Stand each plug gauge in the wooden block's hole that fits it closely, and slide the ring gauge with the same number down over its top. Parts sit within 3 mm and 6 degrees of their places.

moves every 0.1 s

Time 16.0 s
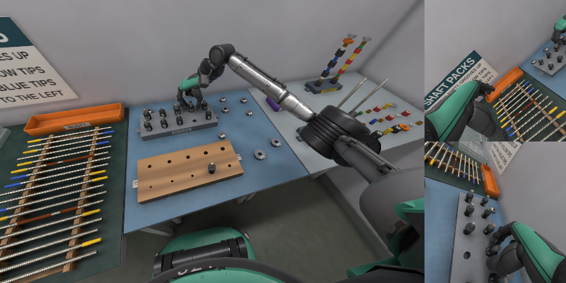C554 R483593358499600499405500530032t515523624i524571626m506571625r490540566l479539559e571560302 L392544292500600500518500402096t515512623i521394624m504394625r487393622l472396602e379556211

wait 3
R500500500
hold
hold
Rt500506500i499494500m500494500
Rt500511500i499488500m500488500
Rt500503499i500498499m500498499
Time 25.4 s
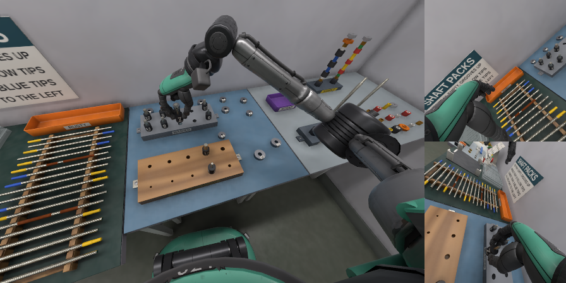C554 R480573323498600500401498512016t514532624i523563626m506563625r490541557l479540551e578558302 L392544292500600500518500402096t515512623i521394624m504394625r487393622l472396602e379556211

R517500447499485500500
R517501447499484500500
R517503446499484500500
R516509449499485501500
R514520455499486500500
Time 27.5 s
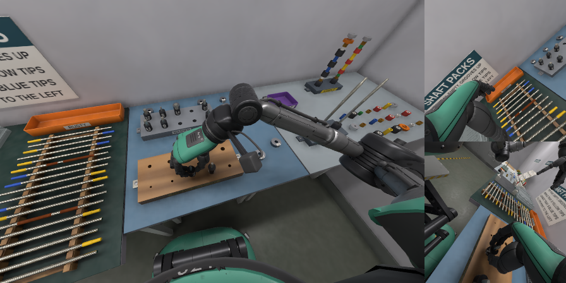C554 R491589290497600498402496478016t514532624i523563626m506563625r490542556l478541551e594567289 L392544292500600500518500402096t515512623i521394624m504394625r487393622l472396602e379556211

R501509499
R501510499t501509498i499494498r500501499
R500507500
R500504500
hold
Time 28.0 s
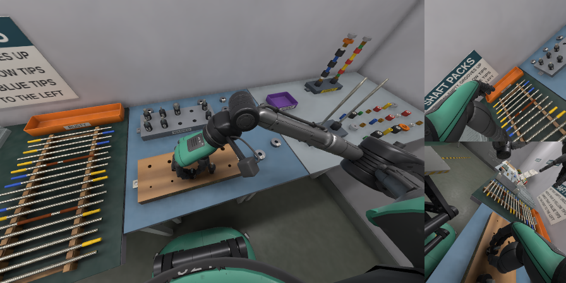C554 R491593290497600498402496479016t514532624i523562625m506562625r490543556l478541551e595568287 L392544292500600500518500402096t515512623i521394624m504394625r487393622l472396602e379556211

hold
hold
R500499500t501505499i500497499m500498499
R500498500t500501500i500499500m500499500
Rt500499500i500501500m500501500
R500496500t500499500i500502500m500502500
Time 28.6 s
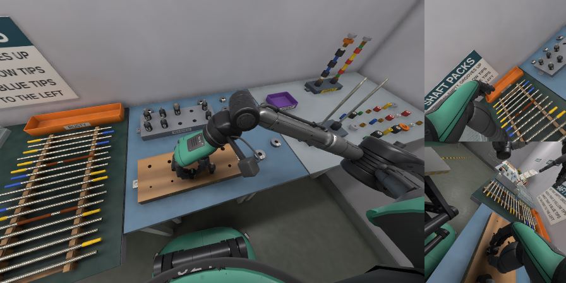C554 R491592290497600498402496479018t514530624i524563626m506563625r490543556l478541551e595568287 L392544292500600500518500402096t515512623i521394624m504394625r487393622l472396602e379556211

R500485500t500498500i500503500m500503500
R499473502500501501500t500497500i500503500m500503500
R496466512500504500500t500494500i500506500m500506500r500499504l500499501
R492466525500507499500t501495500r500499503l500498505
R487476539500509499500r500498506l500499504e482487518
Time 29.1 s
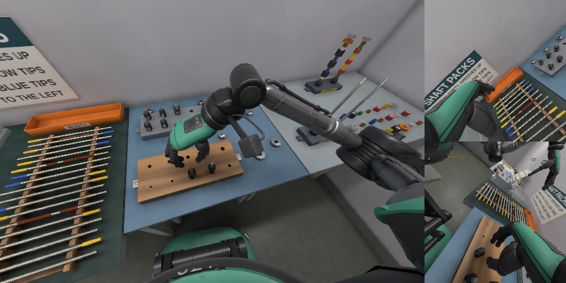C554 R489580295497600498401497484030t514524624i524569625m506570625r490542558l478540552e591564293 L392544292500600500518500402096t515512623i521394624m504394625r487393622l472396602e379556212

R485489548500511500500r500499504l501499506e482490515
R484497552500512500500t500499500
R484500552500512499500r500500502l501500504
R484500553501511499500r500500502
R484500553501512499500r500500502l500500501
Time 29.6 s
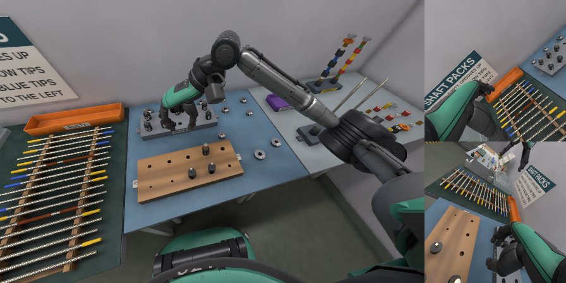C554 R481577321498600498400498503032t515523624i524571626m506571625r490541564l479539559e580560300 L392544292500600500518500402096t515512623i521394624m504394625r487393622l472396602e379556211

R484500553501512500500r500500502
R484501552501512500500
R484503552502512499500
R485508550502512499500
R488522539501509500500
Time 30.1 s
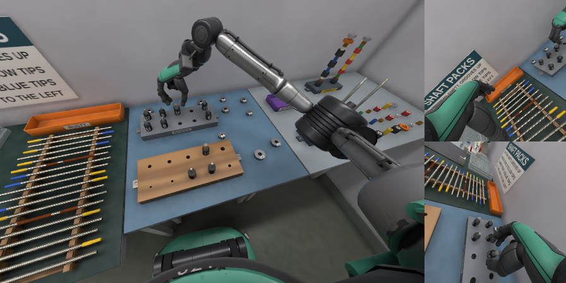C554 R472578347499600498403499524033t515523624i524571626m506571625r490541566l478539559e565556305 L392544292500600500518500402096t515512623i521394624m504394625r487393622l472396602e379556211

R493536525501507500500
R497538512
R500531504e502510496
R500517500
hold
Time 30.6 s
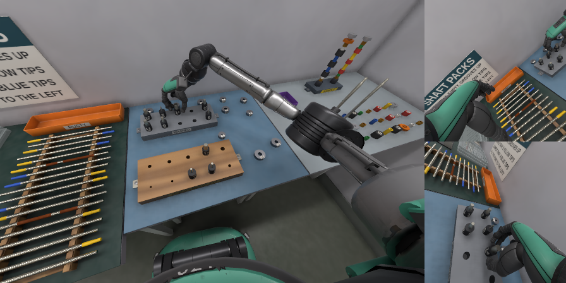C554 R470593354499600499405500530033t515523624i524571626m506571625r490541566l478539559e562560304 L392544292500600500518500402096t515512623i521394624m504394625r487393622l472396602e379556211

R500501499
hold
R501500500t500503500i500497500m500498501
Rt500509500i500491500m500493501
R500499500t500512500i500488500m500488500
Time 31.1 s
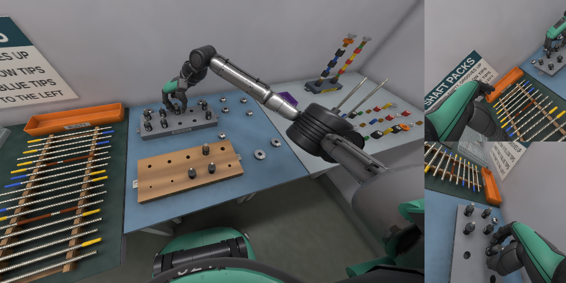C554 R470593354499600499405499530026t515526625i524567626m506568626r490541566l478539559e563560304 L392544292500600500518500402096t515512623i521394624m504394625r487393622l472396602e379556211

Rt500504499i500498499m500498499
Rt501507498i499497498m500498498r500500498l501500498
Rt502511496i499495498m500497498r500500497
Rt501510497r500500497l501500497
Rm500496499r500500497
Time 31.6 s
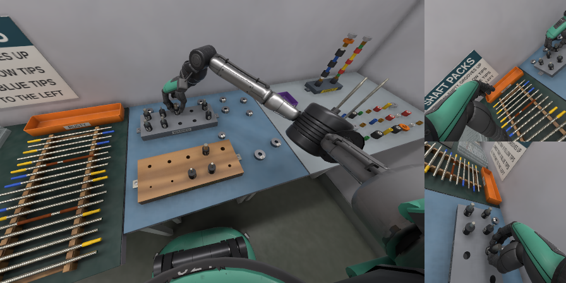C554 R470593354499600499405499530016t515533624i524563625m506563625r490540563l479539557e563560304 L392544292500600500518500402096t515512623i521394624m504394625r487393622l472396602e379556211

R500497500i499493498r500500497l501500497
R500491500r500500497
R500483500r500500497l500500498
R500470499r500501497l500500498
R502461497
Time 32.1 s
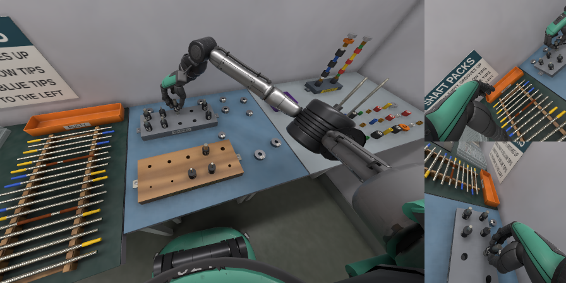C554 R470587354499600499405499530015t515532624i524563625m506563625r490540558l479539553e562557305 L392544292500600500518500402096t515512623i521394624m504394625r487393622l472396602e379556211

R512461488l500501498
R524469477
R533480469r499501499l500501499
R537491465
R538498464e546505484
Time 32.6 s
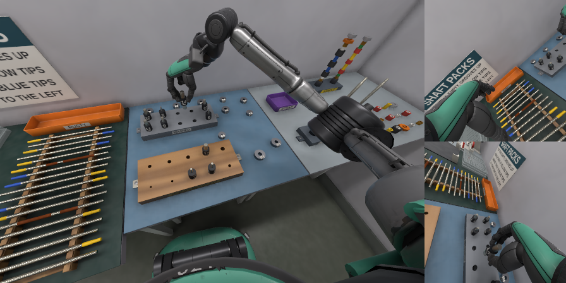C554 R480573345499600500405499530015t515532624i524563625m506563625r490542557l478540552e576556303 L392544292500600500518500402096t515512623i521394624m504394625r487393622l472396602e379556211

R538500464499500500500m500496498r500501499l500501499e546503481
R538500463e545501478
R539501463499500500500
R539502463
R538506464
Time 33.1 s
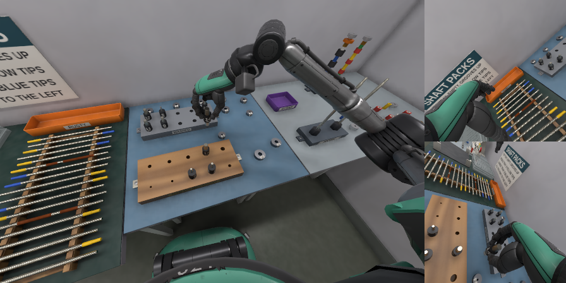C554 R502573324498600500405498531015t515532624i524563625m506562624r490543556l478541551e599556291 L392544292500600500518500402096t515512623i521394624m504394625r487393622l472396602e379556211

R533515468499499500500
R528524474
R517527484
R507524493500500500500
R501515498 L499500500
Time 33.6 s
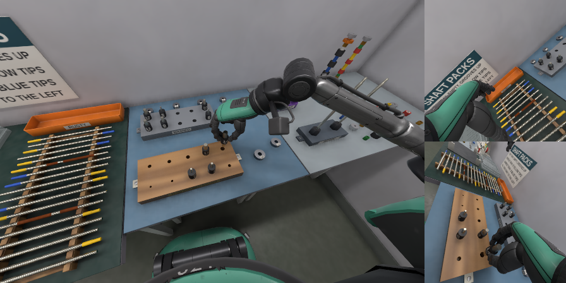C554 R514584313498600500405498530015t515532624i524563625m506562624r490543556l478541551e614554277 L392544292500600500518500402096t515512623i521394624m504394625r487393622l472396602e379556211

hold
R500500500
hold
R500500500
R500503500
R500506500501500501500
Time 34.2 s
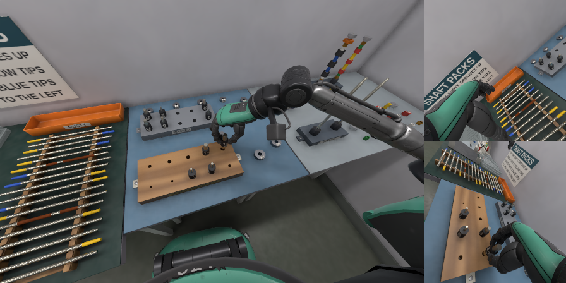C554 R514586313498600500405498530015t515532624i524563625m506562624r490543556l478541551e614554276 L392544292500600500518500402096t515512623i521394624m504394625r487393622l472396602e379556211

R500508501
R500508501
hold
R500501500501500500500
hold
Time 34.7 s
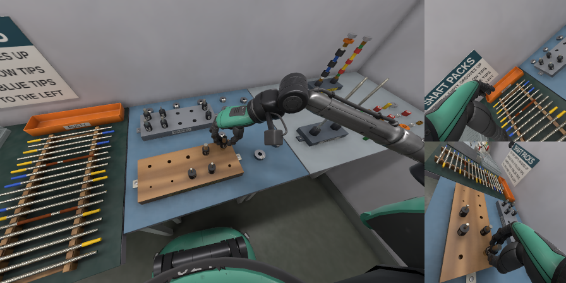C554 R514589314497600501405497530015t515532624i524563625m506562624r490543556l478541551e615555275 L392544292500600500518500402096t515512623i521394624m504394625r487393622l472396602e379556211

hold
R500505499
R500510499
R501510499
R501507500
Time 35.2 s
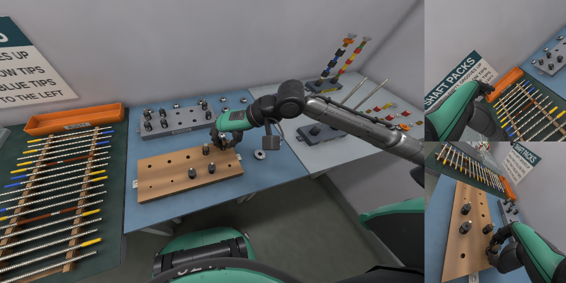C554 R514592313497600502405497530015t515532624i524563625m506562624r490543556l478541551e615555274 L392544292500600500518500402096t515512623i521394624m504394625r487393622l472396602e379556211

hold
R500501500
hold
hold
Rt501504499i499497499m500498499
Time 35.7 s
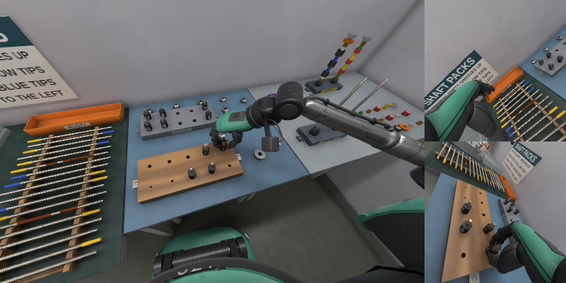C554 R514593314497600502405497530015t515532624i524563625m506562624r490543556l478541551e615556274 L392544292500600500518500402096t515512623i521394624m504394625r487393622l472396602e379556211

R500499500t500499500i500499500m500499500
R500498500i500501500m500501500
R500496500t500499500i500502500m500502500
R500486500t500499500i500503500m500503500
R499474501t500498500i500503500m500503500
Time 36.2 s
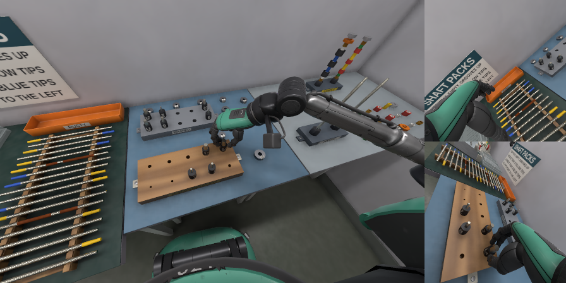C554 R514589314497600502405497530021t515530624i524566625m506565624r490543556l478541551e615555274 L392544292500600500518500402096t515512623i521394624m504394625r487393622l472396602e379556211

R496466510t500494500i500505500m500505500r500500503l500499503
R492466521499500500500r500499504
R488475535t500496500m500503501r500498507l501498506
R485488544499500499500t500498500i500501500m500502501l501499503
R483497549r500500503e467504530
